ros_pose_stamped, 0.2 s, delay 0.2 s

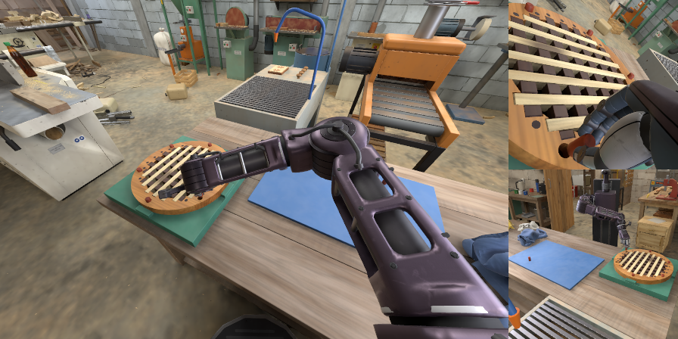R 479 175 105, 5 9 -99, 94 32 8, 8, tips 14 27 105, 20 48 105, 5 49 105, -9 36 47, -18 35 43. Base. Camera 133 1 536, 71 1 -70, 2 -100 0
pose: {position: {x: 0.4785, y: 0.1753, z: 0.1052}, orientation: {x: -0.580, y: -0.813, z: -0.052, w: 0.004}}
gripper: {position: 0.0083}
thumb: {thumb_x: 0.0136, thumb_y: 0.0274, thumb_z: 0.1046}
index: {index_x: 0.0201, index_y: 0.0479, index_z: 0.1054}
middle: {middle_x: 0.0055, middle_y: 0.0487, middle_z: 0.1049}
ring: {ring_x: -0.0086, ring_y: 0.0363, ring_z: 0.0471}
little: {little_x: -0.0182, little_y: 0.0351, little_z: 0.0428}
base: {forward: 0.0000, left: 0.0000, turn_left: 0.000}

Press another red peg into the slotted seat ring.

pose: {position: {x: 0.4783, y: 0.1820, z: 0.1018}, orientation: {x: -0.576, y: -0.816, z: -0.052, w: 0.005}}
gripper: {position: 0.0000}
thumb: {thumb_x: 0.0165, thumb_y: 0.0407, thumb_z: 0.1004}
index: {index_x: 0.0179, index_y: 0.0377, index_z: 0.1013}
middle: {middle_x: 0.0051, middle_y: 0.0455, middle_z: 0.1037}
ring: {ring_x: -0.0091, ring_y: 0.0358, ring_z: 0.0466}
little: {little_x: -0.0176, little_y: 0.0349, little_z: 0.0428}
base: {forward: 0.0001, left: 0.0001, turn_left: 0.000}
